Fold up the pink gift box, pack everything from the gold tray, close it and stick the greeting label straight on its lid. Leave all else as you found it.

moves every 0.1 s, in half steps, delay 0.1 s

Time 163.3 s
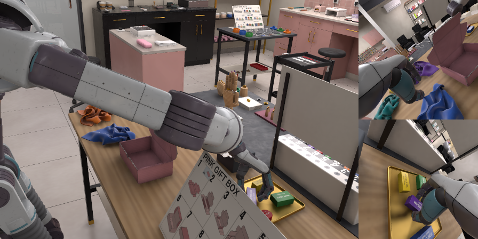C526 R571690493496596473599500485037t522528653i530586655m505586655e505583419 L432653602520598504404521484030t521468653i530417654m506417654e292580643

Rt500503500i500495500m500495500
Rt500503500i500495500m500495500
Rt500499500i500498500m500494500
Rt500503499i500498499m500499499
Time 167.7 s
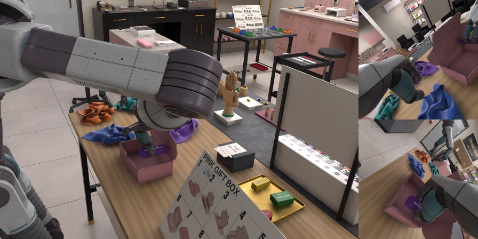C526 R474668528525596512455501589027t522532653i530579654m506580654e505557405 L432653602520598504403521484030t521468653i530417654m506417654e292580643

R489578535
R497580514
R500572504
R500552500
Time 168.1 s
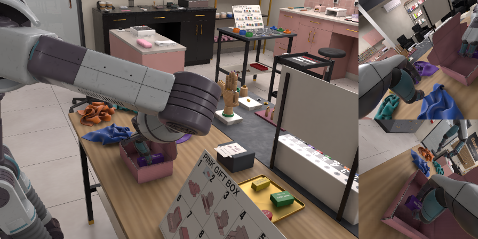C526 R472684535524596512455501589027t522533653i529580654m506580654e507572415 L432653602520598504404521484030t521468653i530417654m506417654e292580643

R500530500
R501512498
R499506497
hold
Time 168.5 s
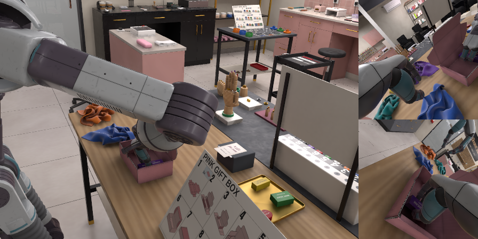C526 R472690535524596512455500589027t522533653i529580655m506580654e506578416 L432653602520598504404521484030t521468653i530417654m506417654e292580643

R500500500
hold
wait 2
R502500501
hold
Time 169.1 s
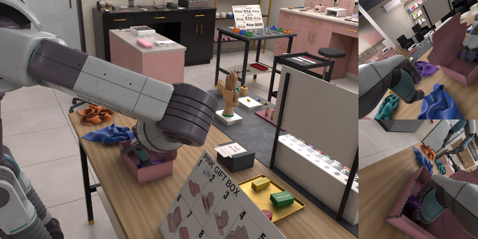C526 R472690535525596512455500589027t522533653i529580655m506580654e505578416 L432653602520598504404521484030t521468653i530417654m506417654e292580643

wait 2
Rt500508498i500495498m500497499
Rt499500500i500499500m500499500
Rt500499500i500501500m500501500
Rm500501500
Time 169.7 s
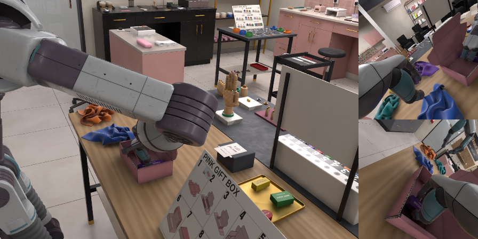C526 R472690535525596512455500589028t522532653i529580654m506580654e505578416 L432653602520598504404521484030t521468653i530417654m506417654e292580643

Rt501500500i500501500m500501500
Rt500499500i500501500m500502500
Rt500497500i500504500m500503500
Ri500503500
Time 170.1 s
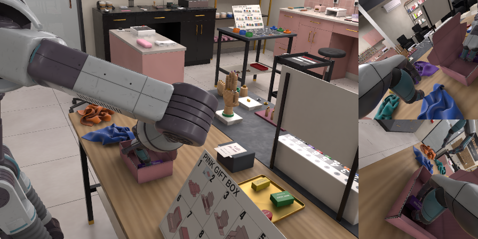C526 R472690535525596512455500589031t522530653i529582655m505582655e505578416 L432653602520598504404521484030t521468653i530417654m506417654e292580643

Ri500503500m500503500
Rt500501500i500502500m500503500
hold
hold
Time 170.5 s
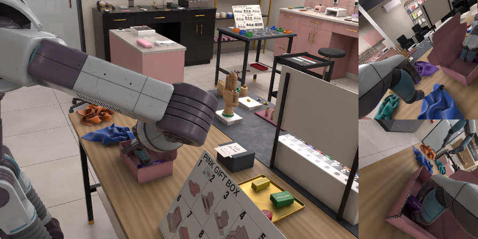C526 R472690535525596512455500589037t522528653i529586655m505586655e506578416 L432653602520598504404521484030t521468653i530417654m506417654e292580643

R496484498
R489458495t499500500e505468494
R488430494
R492406494
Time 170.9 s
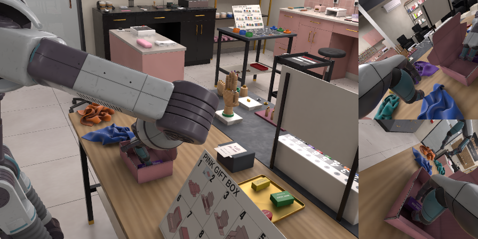C526 R471686535525596513455500589037t522529653i530586655m505587655e506575415 L432653602520598504404521484030t521468653i530417654m506417654e292580643

R496394498
R500390504
R502392510e509406505
R504392513
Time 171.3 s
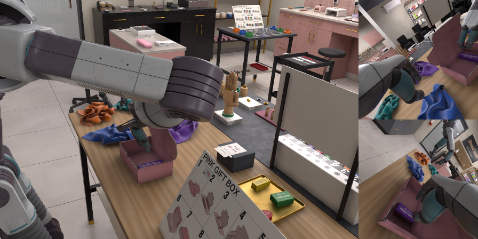C526 R470664534525596513455500589037t521529653i529586655m505587655e507560411 L432653602520598504404521484030t521468653i530417654m506417654e292580643

R504392515
R504390515
R510390516e492400507
R520394514500502500500e486398502
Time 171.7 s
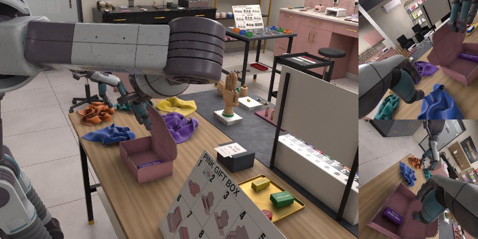C526 R470641537525596513455500589037t521529653i529586655m505587655e508540412 L432653602520598504404521484030t521468653i530417654m506417654e292580643

R536400509501504498500t500497500i500504500m500503500e479402489
R556412504t500493500i500507500m500507500e477432475
R576430496498504499500t500490500i500510500m500510500e480470461
R593454489498504499500t500488500i500511500m500511500e484488461
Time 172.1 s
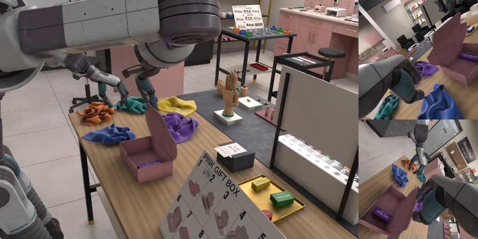C526 R478620539526596513457500590042t521527653i530590655m505590655e503521409 L432653602521598504404521484030t521468653i530417654m506417654e292580643

R603476482501504498500t500491500i500509500m500509500e486498461
R606498477e490514466
R605510474501504498500e494524468
R602524471e497532471
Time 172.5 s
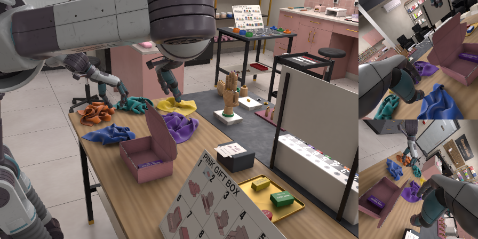C526 R499613535527595513459500591065t521515653i530601655m505601655e500521401 L432653602520598504404521484030t521468653i530417654m506417654e292580643

R598534466499504497500
R595538463499504497500
R591546461501504498500
R589550462502504496500e499540484
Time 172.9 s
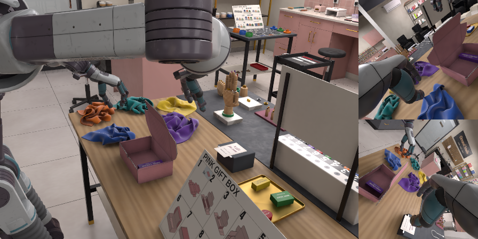C526 R521620528528595512461500592066t521515653i530602655m505602655e500530395 L432653602520598504404521484030t521468653i530417654m506417654e292580643

R587552461500504496500e499534488
R585554460499504497500e501538494
R583556459501504498500e501542494
R582558458501504498500
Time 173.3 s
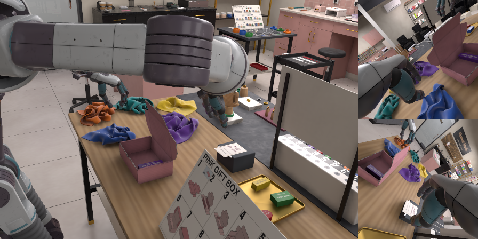C526 R540631520530595511464500593066t521515653i530602655m505602655e500539392 L432653602520598504404521484030t521468653i530417654m506417654e292580643

R582560458501504498500
R582558458502504496500
R579560459502504496500e503542508
R579560459499504497500
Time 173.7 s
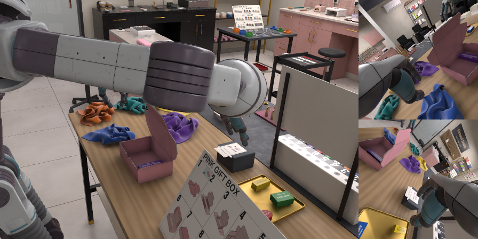C526 R558644511531594512466499594066t521515653i530602655m505602655e500550392 L432653602520598504404521484030t521468653i530417654m506417654e292580643

R579560459
R577564458
R579562459501502498500e509552527
R582560458e510548534
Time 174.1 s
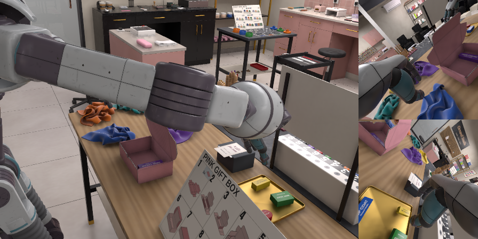C526 R575657502531594511468500595066t521515653i530602655m505602655e502561396 L432653602520598504404521484030t521468653i530417654m506417654e292580643

R580562457e509554545
R579560459e509556554
R558546469e508544547
R525528486e503522524
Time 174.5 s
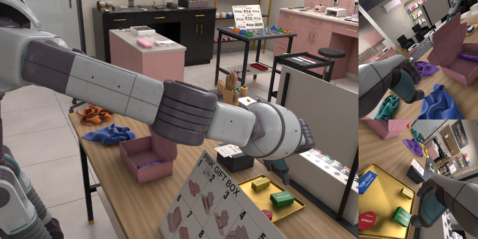C526 R593669492532594512468499595066t521515653i530602655m505602655e504573406 L432653602520598504404521484030t521468653i530417654m506417654e292580643

Re501500503
hold
R496504498
hold
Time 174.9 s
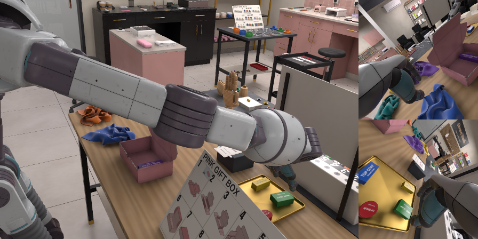C526 R596673491532594511468500595066t521515653i530602655m505602655e504576409 L432653602520598504403521484030t521468653i530417654m506417654e292580643

hold
R503500499 L502500501
hold
R502498501
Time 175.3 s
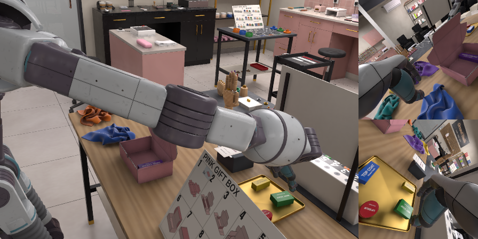C526 R597673490532594511468500595066t521515653i530602655m505602655e504576409 L432653602520598504404521484030t521468653i530417654m506417654e292580643

L500500500
hold
R500508500
R501544498
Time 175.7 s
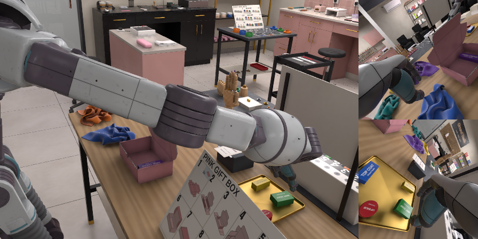C526 R597673491532594511468500595066t521515653i530602655m505602655e504576409 L432653602520598504404521484030t521468653i530417654m506417654e292580643

R501578498
R502574501
R504544500
R501526498
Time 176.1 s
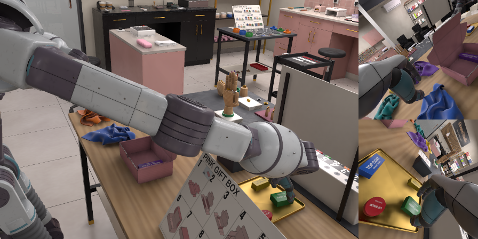C526 R597685490532594511468500595066t521515653i530602655m505602655e504585415 L432653602520598504403521484030t521468653i530417654m506417654e292580643

R495528497
R497518501
hold
hold
